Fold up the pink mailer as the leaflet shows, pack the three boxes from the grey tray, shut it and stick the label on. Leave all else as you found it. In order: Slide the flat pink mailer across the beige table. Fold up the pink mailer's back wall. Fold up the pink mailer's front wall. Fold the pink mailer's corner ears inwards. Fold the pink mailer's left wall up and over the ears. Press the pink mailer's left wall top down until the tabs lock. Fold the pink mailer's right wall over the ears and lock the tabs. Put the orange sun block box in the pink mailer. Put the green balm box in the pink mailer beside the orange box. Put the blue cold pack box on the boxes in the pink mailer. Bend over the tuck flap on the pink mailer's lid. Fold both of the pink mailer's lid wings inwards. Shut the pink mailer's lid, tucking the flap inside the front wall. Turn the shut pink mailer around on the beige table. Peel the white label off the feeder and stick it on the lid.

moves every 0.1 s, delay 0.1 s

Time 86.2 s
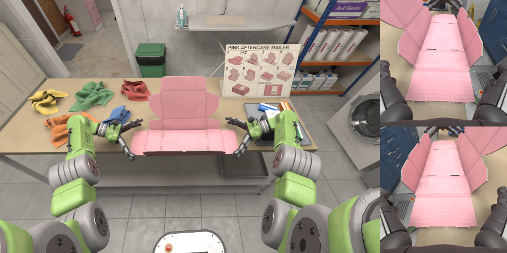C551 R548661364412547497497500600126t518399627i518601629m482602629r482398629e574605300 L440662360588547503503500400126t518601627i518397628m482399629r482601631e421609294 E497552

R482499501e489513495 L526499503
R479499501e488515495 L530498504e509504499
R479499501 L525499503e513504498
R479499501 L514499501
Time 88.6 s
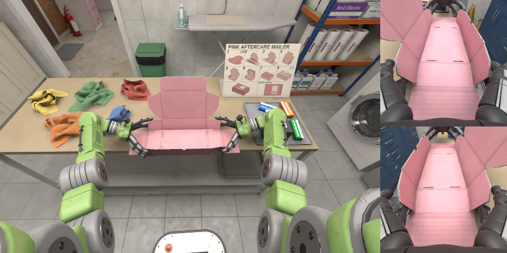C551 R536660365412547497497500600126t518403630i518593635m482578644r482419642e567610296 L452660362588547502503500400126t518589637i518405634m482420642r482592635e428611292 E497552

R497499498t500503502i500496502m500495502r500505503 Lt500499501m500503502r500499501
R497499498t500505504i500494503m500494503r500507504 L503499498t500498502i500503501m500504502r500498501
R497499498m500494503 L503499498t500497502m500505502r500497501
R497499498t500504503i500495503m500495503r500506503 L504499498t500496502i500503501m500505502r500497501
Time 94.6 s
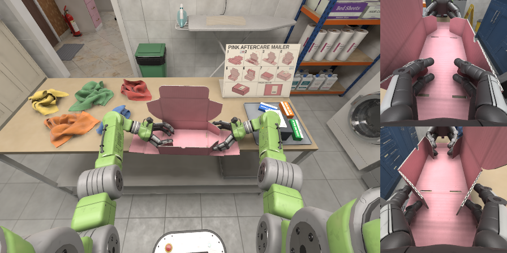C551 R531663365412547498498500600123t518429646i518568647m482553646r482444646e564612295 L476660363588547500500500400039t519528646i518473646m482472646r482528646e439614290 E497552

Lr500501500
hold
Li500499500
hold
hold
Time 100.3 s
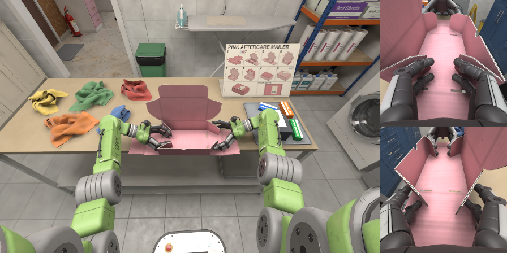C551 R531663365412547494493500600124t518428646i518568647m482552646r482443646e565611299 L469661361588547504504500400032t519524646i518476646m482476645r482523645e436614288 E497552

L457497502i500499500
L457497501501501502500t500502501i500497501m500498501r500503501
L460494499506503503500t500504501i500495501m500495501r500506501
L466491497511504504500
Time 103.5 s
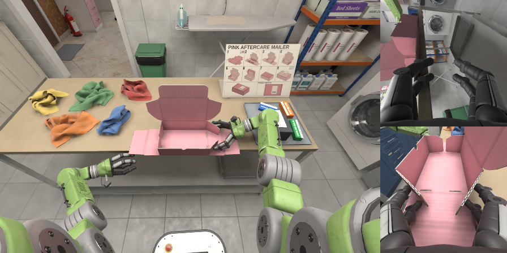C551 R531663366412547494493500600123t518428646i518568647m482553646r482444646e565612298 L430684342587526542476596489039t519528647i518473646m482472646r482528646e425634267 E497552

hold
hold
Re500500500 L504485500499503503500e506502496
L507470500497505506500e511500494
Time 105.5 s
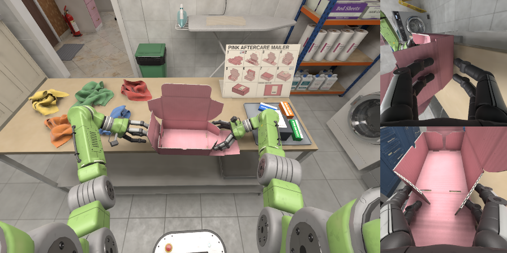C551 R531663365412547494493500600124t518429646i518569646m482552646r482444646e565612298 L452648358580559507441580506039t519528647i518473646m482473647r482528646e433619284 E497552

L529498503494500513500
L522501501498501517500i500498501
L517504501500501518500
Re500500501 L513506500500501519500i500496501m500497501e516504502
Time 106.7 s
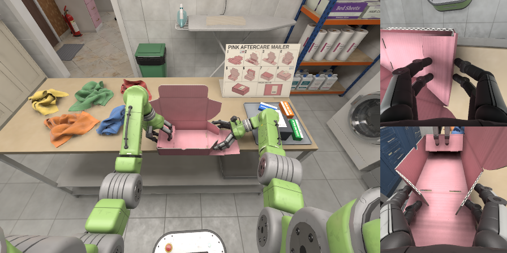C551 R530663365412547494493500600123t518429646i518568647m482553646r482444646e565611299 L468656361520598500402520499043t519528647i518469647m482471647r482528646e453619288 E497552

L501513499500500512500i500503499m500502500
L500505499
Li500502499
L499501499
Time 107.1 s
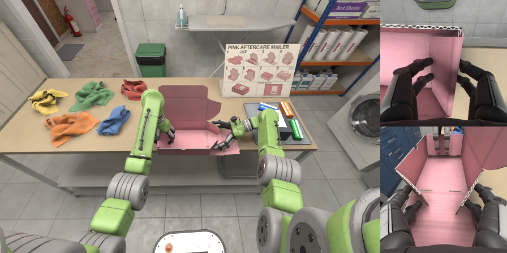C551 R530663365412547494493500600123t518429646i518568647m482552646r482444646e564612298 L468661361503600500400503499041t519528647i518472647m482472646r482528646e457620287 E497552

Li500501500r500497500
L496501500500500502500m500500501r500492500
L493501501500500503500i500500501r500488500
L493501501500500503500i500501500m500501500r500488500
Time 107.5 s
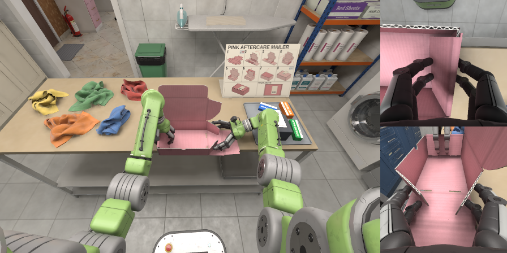C551 R530663365412547494493500600123t518429646i518568647m482553646r482444646e564612298 L467662361501600500400501499041t519528647i518471647m482471647r482522647e457620287 E497552

Lt500492498i500511497m500511497r500492497
L498501500t500478492i500532488m500532488r500476488
L498501500t500468485i500546476m500547475r500462475
L498500500t500473485i500541475m500542474r500460472
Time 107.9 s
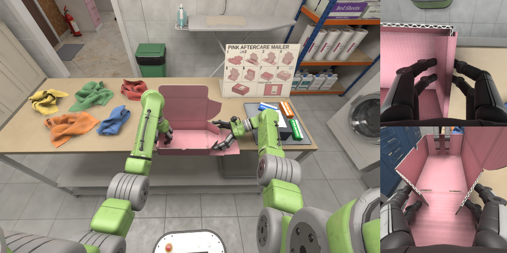C551 R530663365412547494493500600123t518429646i518568647m482552646r482444646e564612298 L466662361500600500400500499015t519515643i518484643m482484643r482514644e457620287 E497552

L498500500t500476487i500536478m500537477r500461473
R499504498 Lt500481490i500525486m500526485r500466477
L499499500i500525485
L499500500
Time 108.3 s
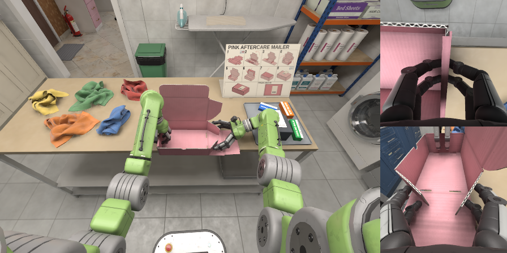C551 R531663365412547494493500600123t518429646i518568647m482552646r482444646e565612298 L465663361500600500400500499003t519510641i518491641m482491641r482510642e456620287 E497552

L499500500i500526484m500527483
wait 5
L498499500
hold
L498499500500500500500
hold
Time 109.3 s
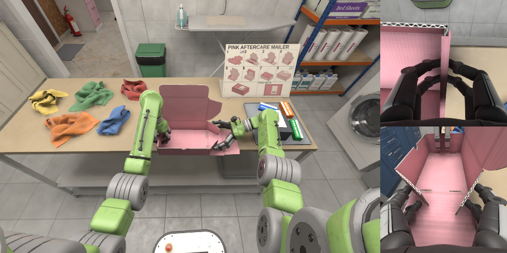C551 R530663365412547494493500600123t518429646i518568647m482552646r482444646e564612298 L465663361500600500400500499003t519510641i518491641m482491641r482509642e456620287 E497552

hold
R502501496500502500500t500507502i500486503m500492501r500512501e500500501 Le500504502
R504498495500504500500e500503490 Le500503502
R506495494500504499500t501509502i500484502m500488501r500512501e500504487
R505493494500504499500t501509501m500491500r500508500
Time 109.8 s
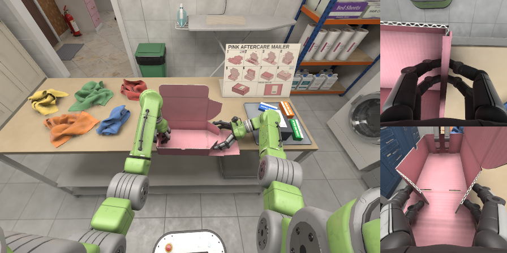C551 R532662364412547497497500600112t518433647i518561648m482547647r482453647e564613294 L464663361500600500400500499003t519510641i518491641m482490641r482509642e456621287 E497552

R499494496t500509500m500492499r500506499
R493498497t500508500i500492499m500492499r500506499
R489499499t500508499i500490499m500492499r500507499 L500500499t500481488i500525485
R486500499t500508499i500488499m500492499r500508499
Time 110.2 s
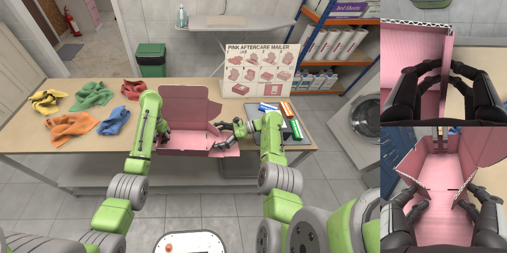C551 R532661363412547500500500600097t518441648i518554648m482538646r482460646e564614292 L464663361500600500400500499003t519511642i518492641m482490641r482509642e456621287 E497552

R482500499t500509499i500489499m500492499r500508499
R479500498t500510500i500487499m500491499r500509499
R478499498t500511500i500485499m500490499r500510499
R478499499t500511500i500487499m500489498r500511499
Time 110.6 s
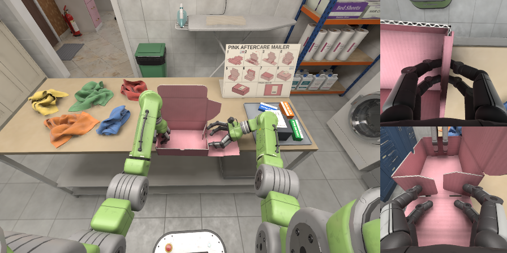C551 R525661363412547500500500600075t518452646i518543646m482529645r482470645e561615290 L464663361500600500400500499003t519510641i518491641m482490641r482509642e456621287 E497552

R479500499t500511499i500488499m500490498r500511498
R480499499t500512498i500488498m500492498r500509498
R480499499t500511498i500488498m500494499r500507498
R481500498t500510499i500488498m500496499r500505499
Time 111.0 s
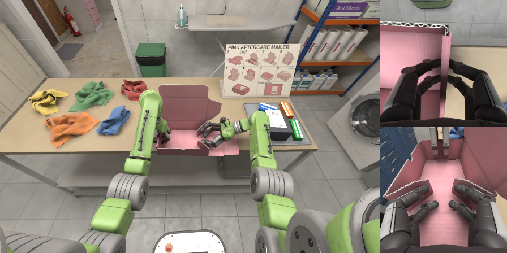C551 R517661363412547499499500600043t518467645i518527645m482517643r482482643e558616289 L464663361500600500400500499003t519510641i518491641m482490641r482509642e456621287 E497552

R488500499t500509499i500489498m500496499r500505499 Lm500527484r500467476
Rt500508499i500491498m500496499r500504499
Ri500498499m500501500r500499500
Rt500499501i500505502m500506502r500494502
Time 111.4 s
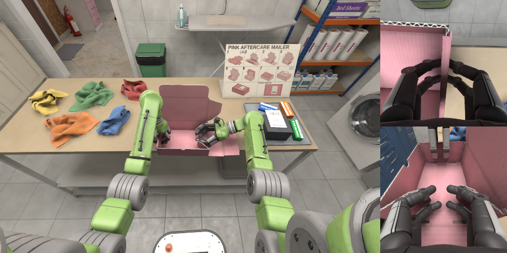C551 R512661363412547499499500600015t518481644i518512642m482511642r482489642e556616288 L465663361500600500400500499003t519510641i518491641m482490641r482509642e456621287 E497552

Rt500495502i500510503m500509503r500491503
Rt500494502i500511503m500509503r500491503
Rt500494502i500509503m500508502r500492502
Rt500495501i500508502m500507501r500493501
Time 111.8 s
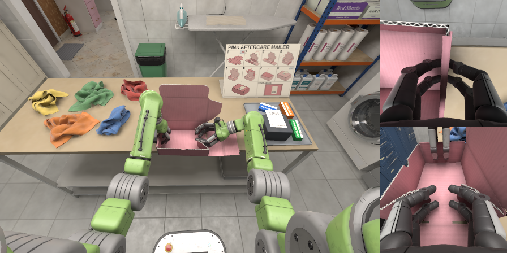C551 R512661363412547499499500600026t518477645i518520644m482520645r482479645e556616288 L465663361500600500400500499003t519510641i518491641m482490641r482509642e456621287 E497552

Rt500496501r500495501
Ri500505501m500504501r500496501
Rt500497500
Rr500498500
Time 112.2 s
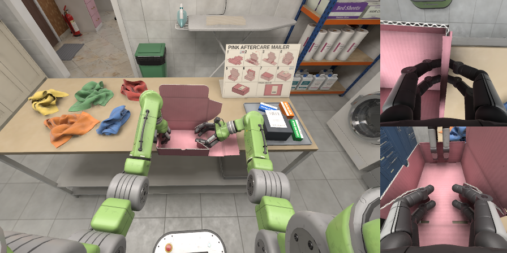C551 R512661363412547499499500600035t518474646i518525646m482526646r482474646e556616288 L465663361500600500400500499003t519510641i518491641m482490641r482509642e456621287 E497552

Rm500501500
Rm500501500
Ri500503500
Rm500501500
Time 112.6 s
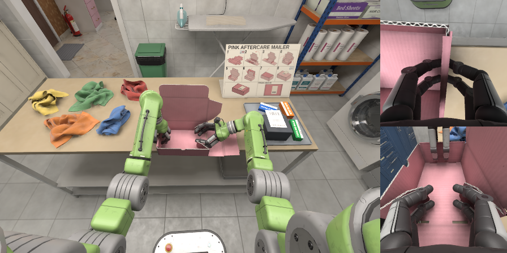C551 R512661363412547499499500600038t518472646i518526646m482528646r482472646e556616288 L465663361500600500400500499003t519510641i518491641m482490641r482509642e456621287 E497552

hold
hold
hold
hold
Rr500499500
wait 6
Li500525486m500527485r500466475
hold
hold
hold
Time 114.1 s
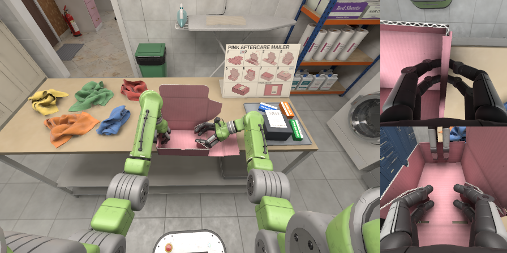C551 R512661363412547499499500600039t518472646i518528646m482528646r482471646e556616288 L465663361500600500400500499003t519510641i518491641m482490641r482509642e456621287 E497552

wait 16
R518498498
R537497497500501499500
R545496498t500499501
R545497498500500498500
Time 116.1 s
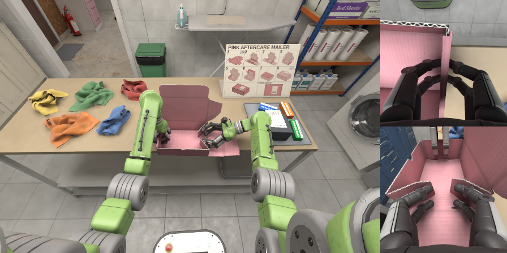C551 R522661363412548500500500600040t518472646i518528646m482528646r482471646e559616289 L465663361500600500400500499003t519510641i518491641m482490641r482509642e456621287 E497552

R544497498500500498500
R541497497500500498500t500499500i500501500m500502500r500499500
R526498498
R509498498500500499500i500501500m500501500
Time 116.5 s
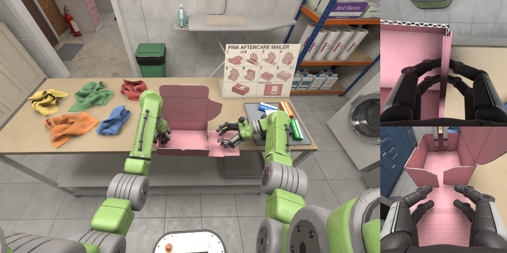C551 R540660362413550501501500600043t518470647i518529646m482530647r482471646e567611292 L464663361500600500400500499003t519510641i518491641m482490641r482509642e456621287 E497552

hold
R498499499
Lt500485491i500519490m500521489r500473482
Lt500495497i500507497m500508497r500490495
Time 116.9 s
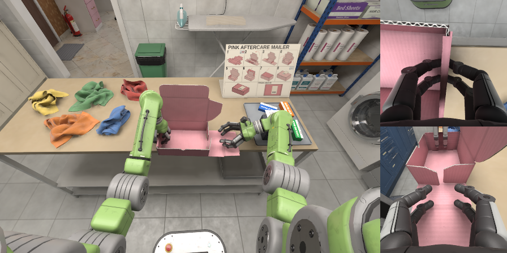C551 R540660362413550501501500600043t518470647i518530646m482530647r482470646e567611291 L465663361500600500400500499003t519510641i518491641m482490641r482509642e456621287 E497552

Lt500501500i500500501m500500501r500500501
Lt500501500i500499500m500499500r500501500
Lt500501500i500499500m500499500r500501500
Lt500501500i500498500m500498500r500501499
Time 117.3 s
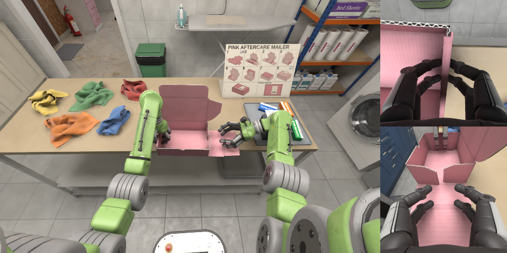C551 R540660362413550501501500600043t518470647i518530646m482530647r482470646e567611291 L464663361500600500400500499008t519513642i518489642m482488642r482511643e456621287 E497552

Lm500499500
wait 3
Lt500504505i500497504m500497504r500502504
Lt500498505i500502504m500503504r500498504
Lt500495503r500501503
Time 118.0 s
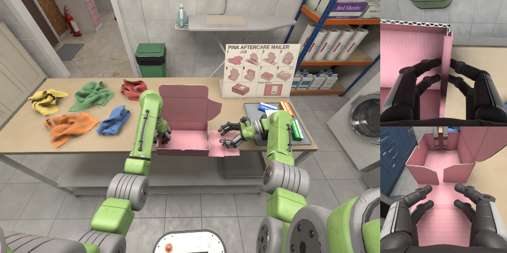C551 R540660362413550501501500600043t518470647i518530646m482530647r482470646e567611292 L464663361500600500400500499014t519516645i518486644m482485645r482514645e456621287 E497552

Lt500497501i500502501m500503501r500497501
Lt500495498i500506498m500507497r500492497
Lt500483491i500523488m500524487r500475487
Lt500475485i500534478m500535477r500465477
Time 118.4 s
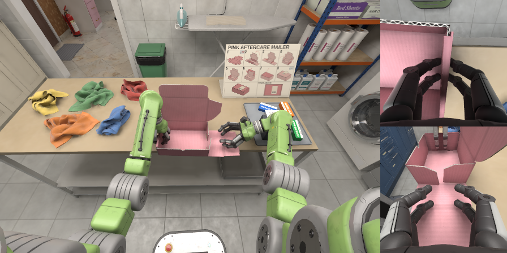C551 R540660362413550501501500600043t518470647i518530646m482530647r482470646e567611292 L464663361500600500400500499008t519512647i518489646m482488646r482511646e456621287 E497552

Lt500479488i500529482m500530482r500471482
Lt500481490i500527484m500529484r500473484
hold
Li500528484m500529483
hold
L500500499
L500502499
L499503499
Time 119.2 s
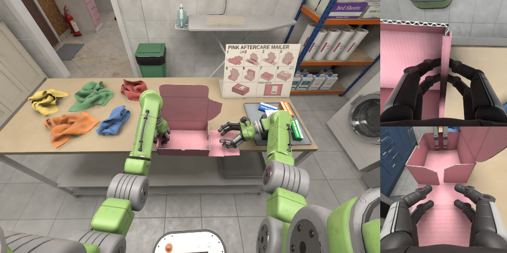C551 R540660362413550501501500600043t518470647i518530646m482530647r482470646e567611291 L465663361500600500400500499003t519510645i518491645m482490645r482509645e456621287 E497552

L499504499
L499506499
L499508499
hold
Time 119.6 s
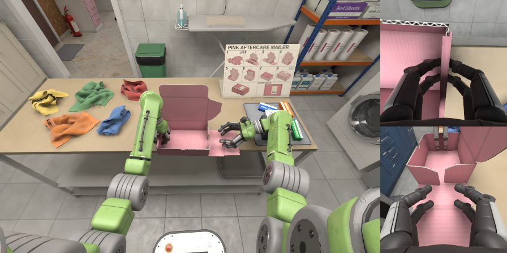C551 R540660363413550501501500600043t518470647i518530646m482530647r482470646e567612292 L464664362500600501400500499003t519510645i518491645m482490645r482509645e456622287 E497552

L499508499
hold
Lt499480489i500528483r500471483
hold
Rt500494500i500506500m500506500r500494500
Rt500489500i500512500m500511500r500488500
Rt500484500i500516500m500516500r500484500
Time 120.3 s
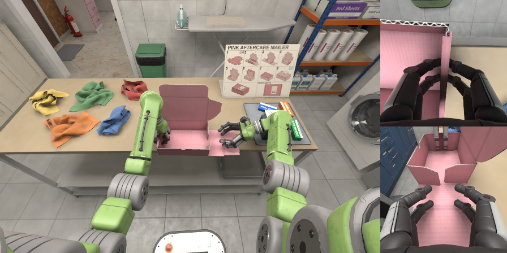C551 R540660363413550501501500600046t518469647i518531646m482531647r482469646e567612293 L464664362500600501400500499003t518510645i518491644m482490645r482509645e456622288 E497552

Rt500483500i500518500m500518500r500482500
Rt500483500i500518500m500518500r500482500
Rt500483500i500518500m500518500r500482500
Rt500485500i500518500m500518500r500482500
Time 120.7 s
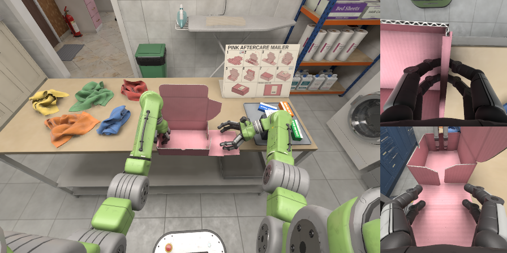C551 R540660363413550501501500600093t518445647i518554647m482554647r482446647e567612293 L464664362500600501400500499003t518510645i518491644m482490645r482509645e456622288 E497552

Rt500484499i500518499m500518499r500482499
Rt500482496i500518496m500517496r500483496
Rt500485494i500517492m500517492r500483492 Lt500480489i500529483m500530482r500471482
Rt500484490i500517489m500517489r500483489
